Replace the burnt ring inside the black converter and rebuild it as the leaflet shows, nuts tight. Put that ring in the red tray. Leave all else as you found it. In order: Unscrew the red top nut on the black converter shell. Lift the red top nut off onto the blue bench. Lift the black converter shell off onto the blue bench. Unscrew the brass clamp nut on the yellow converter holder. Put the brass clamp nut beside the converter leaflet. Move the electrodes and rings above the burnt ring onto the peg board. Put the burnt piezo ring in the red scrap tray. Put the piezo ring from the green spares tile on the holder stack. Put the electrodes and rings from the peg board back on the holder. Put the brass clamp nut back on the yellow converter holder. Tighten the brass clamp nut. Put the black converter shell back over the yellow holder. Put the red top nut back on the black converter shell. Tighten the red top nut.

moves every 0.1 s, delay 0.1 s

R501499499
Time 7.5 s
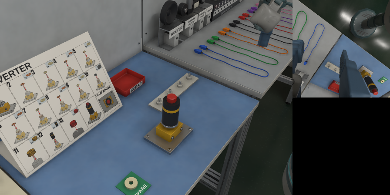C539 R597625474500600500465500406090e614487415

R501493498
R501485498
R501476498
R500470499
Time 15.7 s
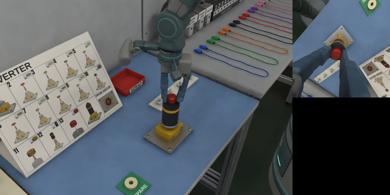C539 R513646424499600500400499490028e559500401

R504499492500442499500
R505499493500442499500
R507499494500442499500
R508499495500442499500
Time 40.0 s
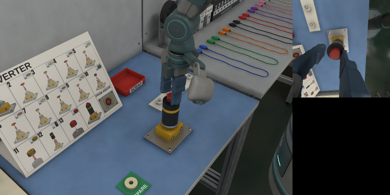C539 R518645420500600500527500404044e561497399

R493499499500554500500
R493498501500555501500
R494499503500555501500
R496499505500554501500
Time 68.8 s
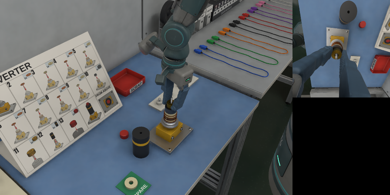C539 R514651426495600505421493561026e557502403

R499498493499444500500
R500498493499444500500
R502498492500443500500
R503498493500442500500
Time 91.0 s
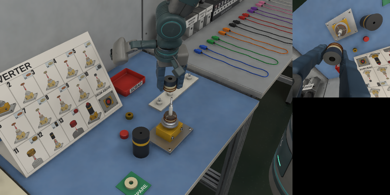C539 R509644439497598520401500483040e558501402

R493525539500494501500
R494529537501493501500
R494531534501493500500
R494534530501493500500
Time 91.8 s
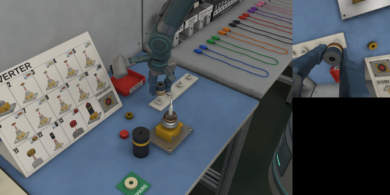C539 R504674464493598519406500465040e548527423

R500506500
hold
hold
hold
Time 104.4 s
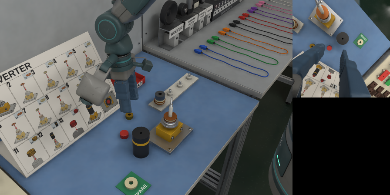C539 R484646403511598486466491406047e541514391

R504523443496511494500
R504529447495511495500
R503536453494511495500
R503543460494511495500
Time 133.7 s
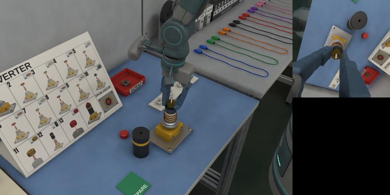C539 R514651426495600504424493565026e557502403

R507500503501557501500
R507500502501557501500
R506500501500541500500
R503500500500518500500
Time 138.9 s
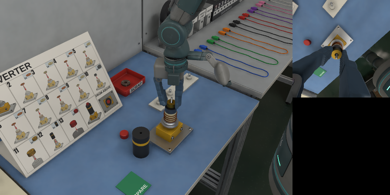C539 R520651422507600498590493457026e557502403

R495499494499558501500
R494499496500558501500
R494499497500558501500
R493499498500558502500
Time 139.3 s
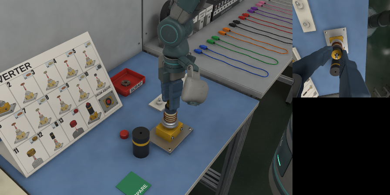C539 R518651420503600493523493403026e557502404

R493499500500558502500
R494499501500558501500
R495499503500558501500
R496499504500558501500
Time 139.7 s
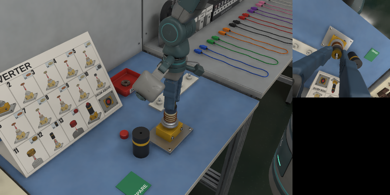C539 R515651421496600494439493421026e557502404

R497499505501558501500
R498499505501557501500
R500499506500556501500
R501499506500556500500
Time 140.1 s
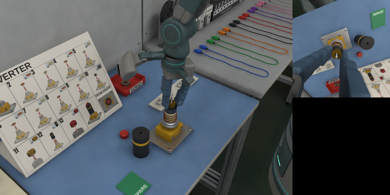C539 R514651424493600500400493496026e558502403

R503499505500556500500
R504499505501556501500
R505499504501555500500
R506499503500556500500
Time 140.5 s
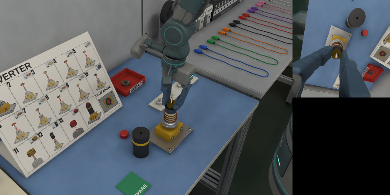C539 R515651426495600505431493572026e557502403

R507499502500557500500
R507499501501552500500
R504499500501531500500
R502499500500511500500
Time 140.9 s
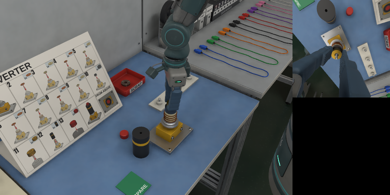C539 R517651427500600507501493600026e557502403

hold
hold
R500499500501500500516
hold
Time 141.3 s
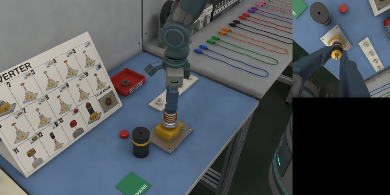C539 R517651427500600507505493600026e557502403

hold
R501499499
R501498499500494500500
R498498500500473500500
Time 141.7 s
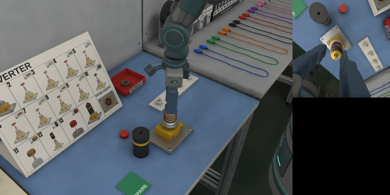C539 R517651427500600507504493600042e557502403

R494498500500452500500
R493499498500444500500
R494499495500444500500
R495499493500444500500
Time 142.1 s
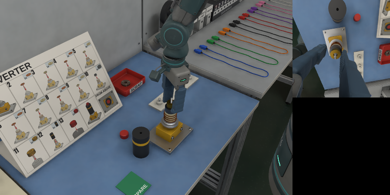C539 R514651427496600506439493579042e557502403

R497499492500444500500
R498499492500444500500
R500498492500444501500
R501498491499444501500
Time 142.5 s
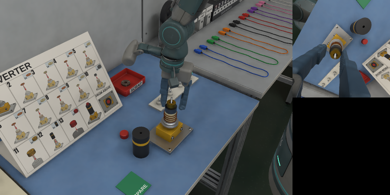C539 R513651424494600501400493507042e557502403

R503499491499443500500
R505499492500442500500
R506499493500441500500
R508499495500441499500
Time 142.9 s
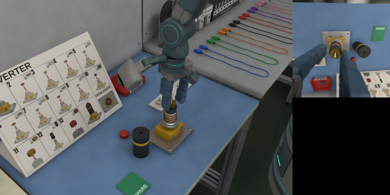C539 R514651421495600496431493428042e557502403

R509499497500442499500
R509499498500442499500
R509499500500442499500
R509499502500442499500
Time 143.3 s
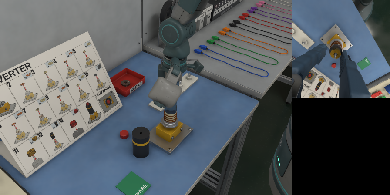C539 R517651420501600494512494401042e557502403

R509499503500442499500
R508499504500442499500
R506499506500442499500
R504499508500442499500
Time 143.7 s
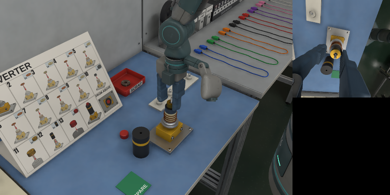C539 R521651421506600496584493447042e557502403

R502499508501442500500
R500499507501442500500
R499498507501442499500
R497498506501442499500
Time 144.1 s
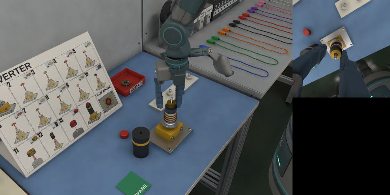C539 R521651425506600502595493532042e557502403

R495499504501444500474
R496499502500462500500
R499499500500485500500
hold
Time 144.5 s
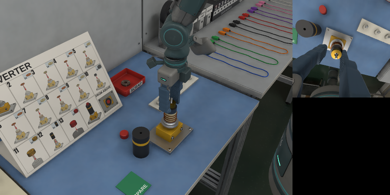C539 R519651427504600505554493584027e557502403

hold
hold
R501499499500502501500
R502499498500520501500
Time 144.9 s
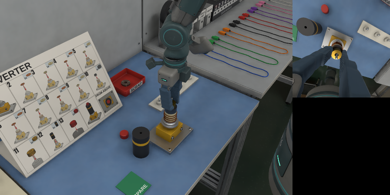C539 R519651427504600506554493584026e557502403

R504499496500543501500
R504499494500556500500
R503499493499558500500
R502499492499558501500
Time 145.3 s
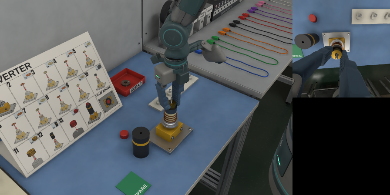C539 R520651425507600503594493534026e557502403

R500499492499558501500
R499499492499558501500
R497499493499558501500
R496499494500558501500
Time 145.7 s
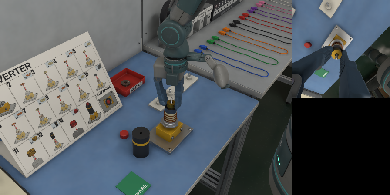C539 R520651422507600497586493449026e557503403

R495499495500558501500
R494499496500558502500
R493499497500558502500
R493499499500558501500
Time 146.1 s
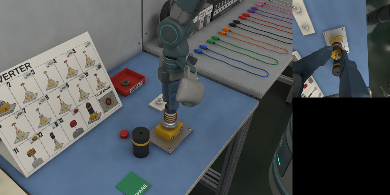C539 R518651420502600493515493401026e557502404

R493499500500558501500
R494499502500558501500
R495499503500558501500
R496499504501558501500
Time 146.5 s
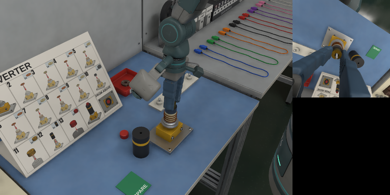C539 R515651421496600494433493426026e557502404

R497499505501558501500
R499499506501557501500
R500499506501556501500
R501499506501555501500
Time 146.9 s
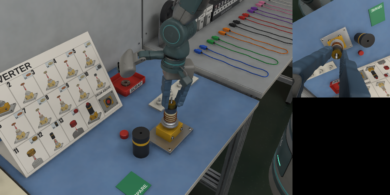C539 R514651424493600500400493505026e557502403

R503499505501555501500
R504499505500556501500
R505499504500556501500
R506499503501556500500
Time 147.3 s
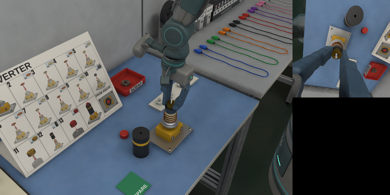C539 R515651426495600505437493578026e557502403

R507499502501557500500
R506499501501545500500
R503499500501522500500
hold
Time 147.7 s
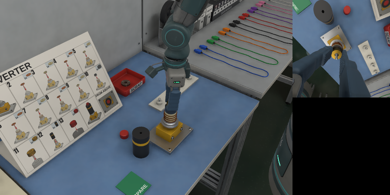C539 R517651427500600507504493600026e557502403

hold
R501499500500500499516
hold
hold
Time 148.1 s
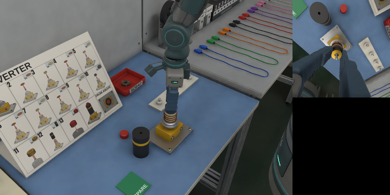C539 R517651427501600506505494600026e557502403

hold
R501499499
hold
R500499499501496500500
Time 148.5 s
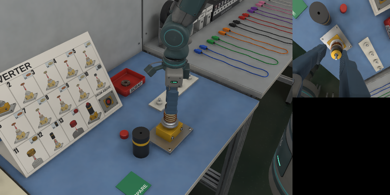C539 R517651427501600507505493600042e557502403

R497499500500475500500
R494499500500453500500
R494499498500444500500
R495498495500444500500
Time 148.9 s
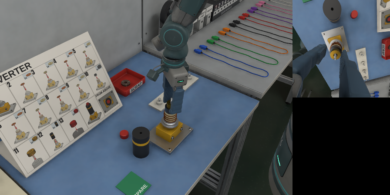C539 R515652427497600506450493586042e557502403

R495498494500444501500
R496499493500444501500
R498499492500445500500
R499499491500445500500
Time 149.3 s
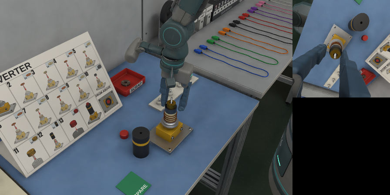C539 R513651424493600502402493520042e557502403

R501499491499443500500
R503499491499442500500
R505498493499442500500
R507498493500442500500
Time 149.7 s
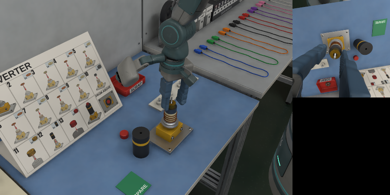C539 R514651421495600496422493438042e557502403

R507499494500441500500
R508499496500441499500
R509499498500442499500
R509499500500442500500
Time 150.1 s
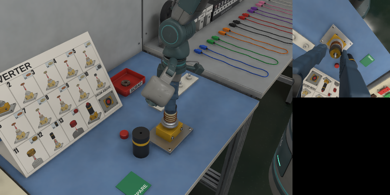C539 R517651420500600494499494400042e557502403

R509499501500442499500
R509499503500442499500
R508499505500442499500
R507499506500442499500
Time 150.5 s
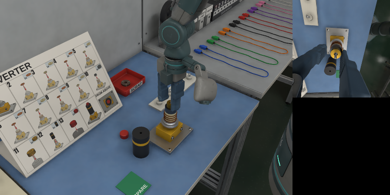C539 R520651421505600495577493436042e557502403

R504499507501442499500
R502499508501442500500
R501499508501442500500
R500499508501442499500
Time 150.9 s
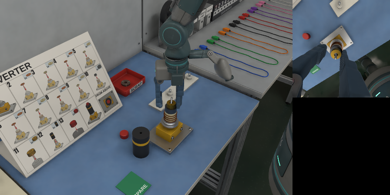C539 R521651425506600501598494519042e557502403

R497499506501442499500
R494499504501443500474
R495499501501460500500
R498498500501483500500
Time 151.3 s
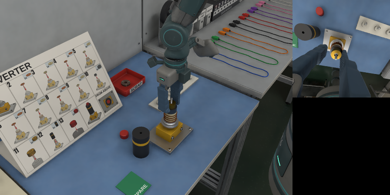C539 R519652427504600506556493582027e556502403

hold
R500498499500501501500
R502498498500519501500
R504498496500542501500
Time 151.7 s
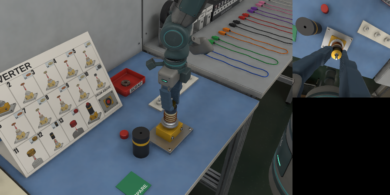C539 R519652426505600506562492578026e556502403

R504498494499555501500
R503498493499559501500
R501498492499559501500
R500498492499559501500
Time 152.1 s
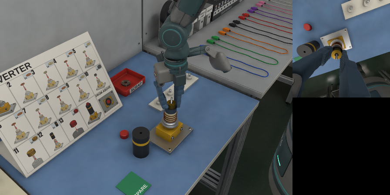C539 R521652424507600501600493504026e556503403

R498498493499559501500
R497498493499558501500
R496499494500558501500
R495499495500559502500
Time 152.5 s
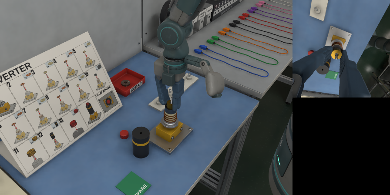C539 R519652421506600495566493425026e556503404

R494498496500558502500
R493498498500558501500
R493498499500558501500
R493498500500558501500
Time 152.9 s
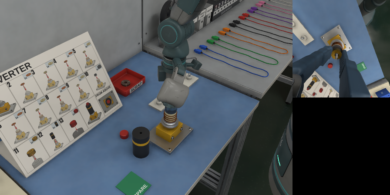C539 R516652420500600493483493402026e557503404

R494498502500558501500
R495498503500558501500
R496498504501558501500
R497498505501558501500
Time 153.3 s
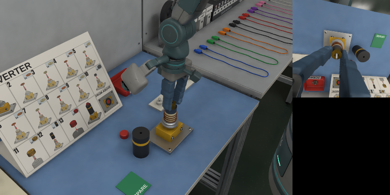C539 R514652422495600496413493451026e557502404

R499498505501557501500
R500498506500556501500
R502498505500556501500
R503498505501556500500
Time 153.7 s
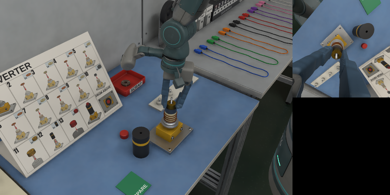C539 R514652425493600501406493534026e557502404

R504498504501555500500
R505498503501555500500
R506498503501556500500
R507498501501557500500
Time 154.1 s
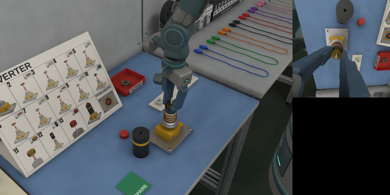C539 R516652427497600506463494592026e557502403

R506498500501547500500
R503498499501524500500
hold
hold
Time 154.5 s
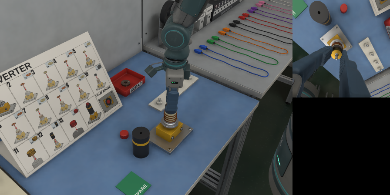C539 R517652427500600507505493600026e557502403

R500498499500500500516
hold
hold
hold
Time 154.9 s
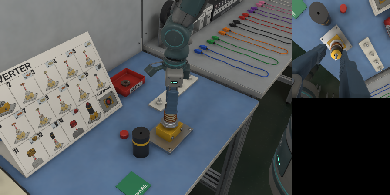C539 R517652427500600507506493600042e557502403

R501499499501497500500
R498499499501478500500
R495499500500457499500
R494499499500447499500
